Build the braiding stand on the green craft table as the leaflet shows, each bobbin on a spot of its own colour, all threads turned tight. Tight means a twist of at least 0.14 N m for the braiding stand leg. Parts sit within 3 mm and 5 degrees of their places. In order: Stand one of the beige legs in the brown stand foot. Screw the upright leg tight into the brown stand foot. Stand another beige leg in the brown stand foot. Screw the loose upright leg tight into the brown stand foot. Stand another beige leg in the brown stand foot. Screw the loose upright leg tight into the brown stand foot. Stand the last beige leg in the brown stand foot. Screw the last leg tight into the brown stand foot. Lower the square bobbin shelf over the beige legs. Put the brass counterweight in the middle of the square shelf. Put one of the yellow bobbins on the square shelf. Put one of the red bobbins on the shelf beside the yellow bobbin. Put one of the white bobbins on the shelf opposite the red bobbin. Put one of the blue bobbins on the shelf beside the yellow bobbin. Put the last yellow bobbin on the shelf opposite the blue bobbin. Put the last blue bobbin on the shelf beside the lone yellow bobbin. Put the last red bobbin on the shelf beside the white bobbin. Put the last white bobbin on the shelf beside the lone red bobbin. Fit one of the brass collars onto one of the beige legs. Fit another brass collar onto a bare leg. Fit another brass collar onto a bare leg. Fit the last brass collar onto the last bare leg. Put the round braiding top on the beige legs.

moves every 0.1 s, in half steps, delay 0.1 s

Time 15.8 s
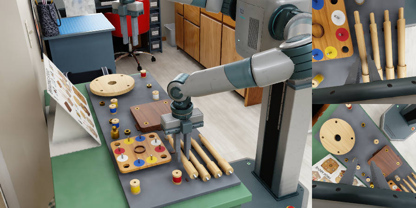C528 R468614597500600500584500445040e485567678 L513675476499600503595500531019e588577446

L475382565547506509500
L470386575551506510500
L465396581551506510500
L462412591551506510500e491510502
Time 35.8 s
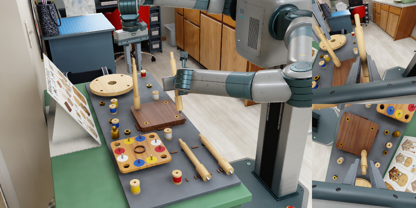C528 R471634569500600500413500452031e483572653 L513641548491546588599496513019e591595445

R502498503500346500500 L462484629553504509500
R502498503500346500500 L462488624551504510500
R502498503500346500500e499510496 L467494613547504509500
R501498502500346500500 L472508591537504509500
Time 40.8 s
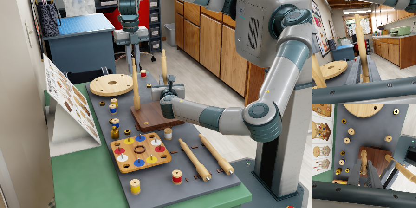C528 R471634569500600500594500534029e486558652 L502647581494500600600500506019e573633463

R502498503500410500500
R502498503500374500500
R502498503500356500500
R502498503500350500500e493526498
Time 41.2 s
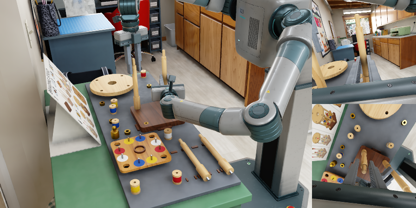C528 R472634568500600500575500566031e485561652 L502647581494500600600500506019e573633463

R501498502499346498500
R501498502500346500500
R501498502500346500500
R502500503500346500500
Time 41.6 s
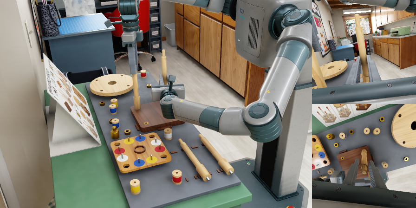C528 R472634568500600500503500600031e484564653 L502647581494500600600500506019e573633463

R502500503500346500500
R502498503499346498500
R501498502499346498500e496522498
R501498502499346498500
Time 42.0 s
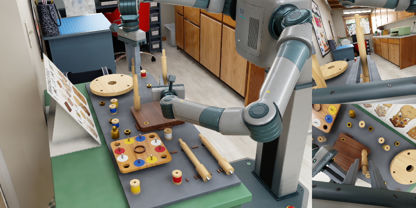C528 R472634569500600501428500569031e484568653 L502647581494500600600500506019e573633463

R501498502498346501500
R502498503498346501500
R502498503500346500500
R501498502500346500500
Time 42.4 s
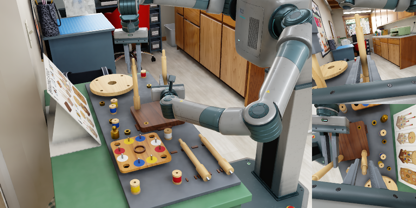C528 R472634569500600500400500492031e483571653 L502647581494500600600500506019e573633463

R501498502500348500500
R501498502500348500500e499514498
R501498502500346500500
R502498503500346500500 L501498502
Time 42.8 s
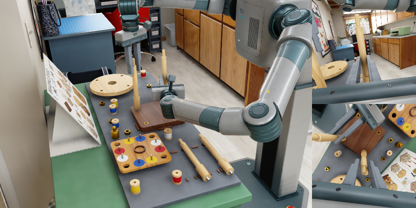C528 R472634568500600500438500421031e483574653 L502647581494500600600500506019e573633463

R502498503500346500500
R502498503500346500500
R501498502500346500500
R501500502500346500500
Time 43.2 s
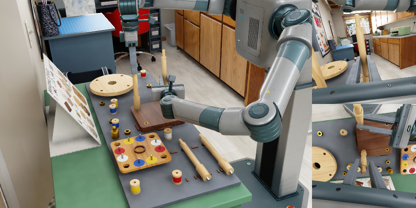C528 R472634569500600500517500402031e482576653 L502647581494500600600500506019e573633463

R501498502500354500469
R502498503500394500500
R502498503500446500500
R504498502500520500500e501494494
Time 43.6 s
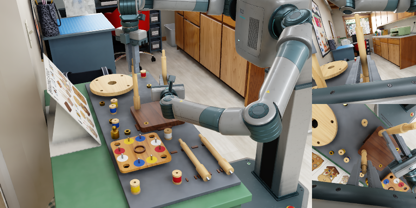C528 R471634569500600500581500442019e482578652 L502647581494500600600500506019e573633463

R504498502500582500500
R504498502500626500500
R504498502500644500500
R504498502500652500500
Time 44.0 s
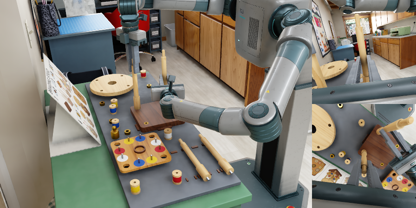C528 R471634569500600500564500423019e482577653 L502647581494500600600500506019e573633463

R503498500500654500500
R503498500500656500500e502486496
R504498499500656500500
R504498499500654500500
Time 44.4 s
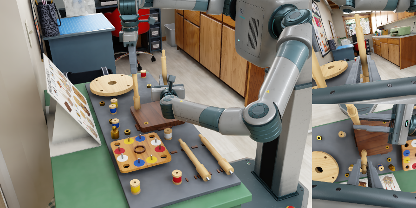C528 R471634569500600500497500400019e482575653 L502647581494500600600500506019e573633463

R504498499500654500500
R503498500500654500500
R503500500500654500500
R503500500500654500500e503486498
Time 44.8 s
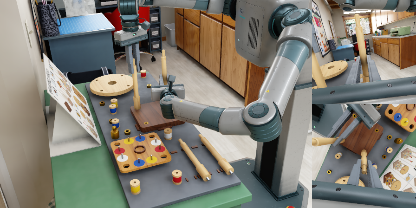C528 R471634569500600500418500443019e483573653 L502647581494500600600500506019e573633463

R503500500500654500500
R504498499500654500500
R504498499500654500500
R503498500500654500500
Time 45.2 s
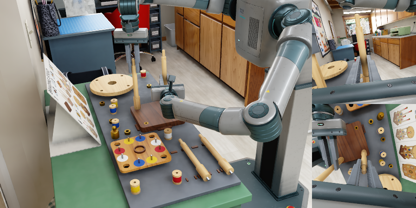C528 R471635569500600500403500523019e483570653 L502647581494500600600500506019e573633463

R503498500500654500500e505480496
R503498500500654500500
R503498500500654500500
R503498500500654500500
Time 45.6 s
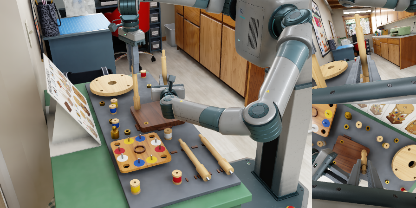C528 R471635569500600500452500588019e484567653 L502647581494500600600500506019e573633463

R503498500500654500500
R503498500500654500500
R503498500500654500500e507476492
R503498500500654500500
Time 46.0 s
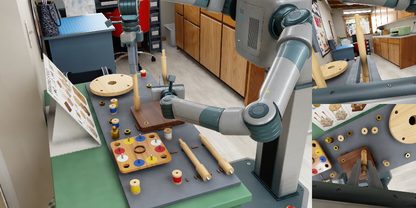C528 R471635569500600500533500594019e485564653 L502647581494500600600500506019e573633463

R503498500500648500500
R503498500500608500500
R503498500500564500500
hold
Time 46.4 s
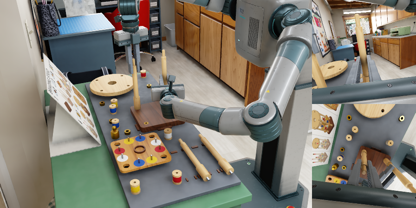C528 R471635569500600500590500544019e486559652 L502647581494500600600500506019e573633463

hold
hold
hold
R503498500499500498513
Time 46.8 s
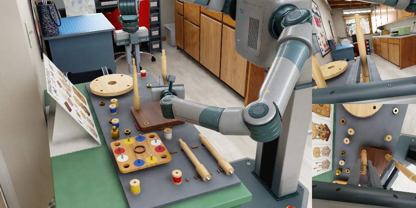C528 R471635569500600500595500533019e486559652 L502647581494500600600500506019e573633463

R503498500499492498500
R504498502499454498500
R502500503500408500500
R501500504500374500500
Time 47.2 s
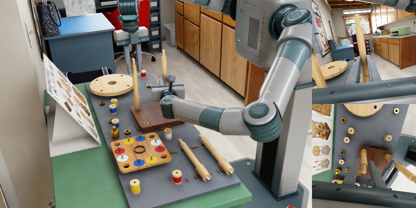C528 R472635568501600500593499538032e486559652 L502647581494500600600500506019e573633463

R501498502498356501500
R502498503498350501500
R501498502498346501500
R502498503500346500500e496520498
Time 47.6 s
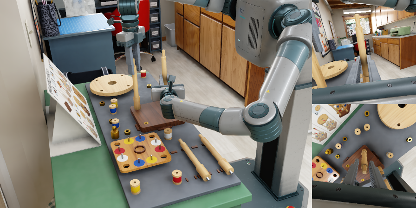C528 R472635568501600500545500590032e485563653 L502647581494500600600500506019e573633463

R501498502500346500500
R501498502500346500500
R501498502498346501500
R502498503498346501500
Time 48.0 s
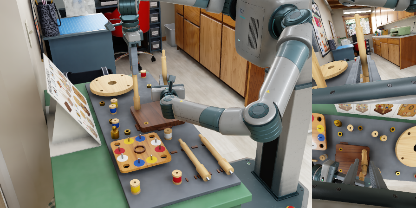C528 R472635568501600500463500593032e484566653 L502647581494500600600500506019e573633463

R502498503500346500500
R502498503500346500500
R501498502500348500500
R501500502499348498500
